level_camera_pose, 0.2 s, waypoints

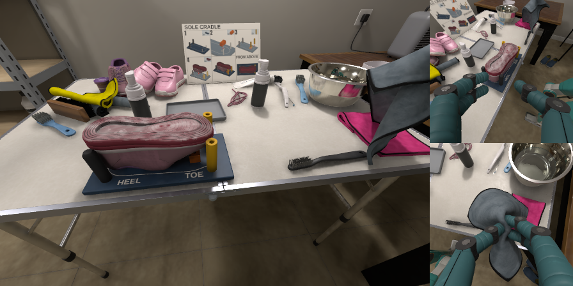R 410 63 319, -19 90 40, 92 2 39, 0, tips 0 -2 145, 12 11 149, -12 17 143. L -334 23 138, 68 58 45, 54 1 -84, 40, tips 0 29 146, 12 -28 147, -12 -28 146. Base. Head -6 41. Camera 296, 0 66 75, 100 0 0
R603516330481590540592502539000t500500500i500500500m500500500 L416506284568558545554501416040t500500500i500500500m500500500 B500500500 E500500

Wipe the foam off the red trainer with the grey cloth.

R590512334476586544589501546001t500522486i500472487m500497499
